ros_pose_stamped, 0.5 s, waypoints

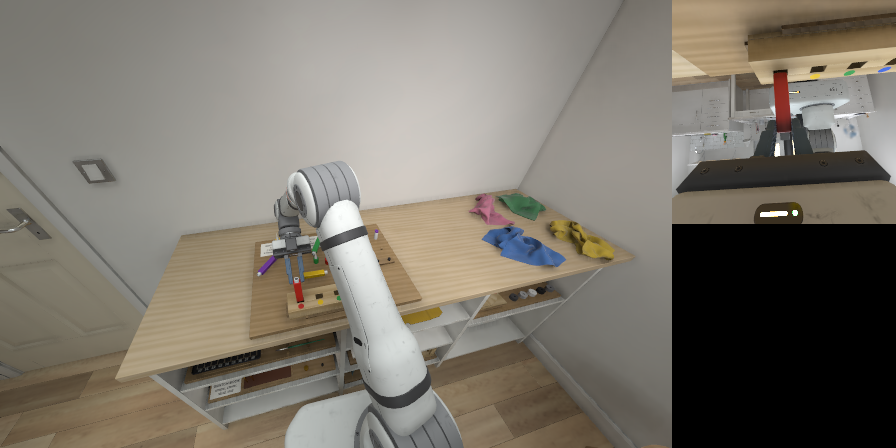R 440 161 150, -85 -3 -53, 3 -100 1, 21. Base. Camera 9 133 679, 77 -16 -62, -20 -98 0
pose: {position: {x: 0.4396, y: 0.1613, z: 0.1496}, orientation: {x: 0.875, y: 0.013, z: -0.483, w: 0.010}}
gripper: {position: 0.0212}
base: {forward: 0.0000, left: 0.0000, turn_left: 0.000}

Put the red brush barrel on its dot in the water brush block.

pose: {position: {x: 0.4398, y: 0.1607, z: 0.1166}, orientation: {x: 0.875, y: 0.012, z: -0.483, w: 0.010}}
gripper: {position: 0.0173}
base: {forward: 0.0001, left: 0.0000, turn_left: 0.000}
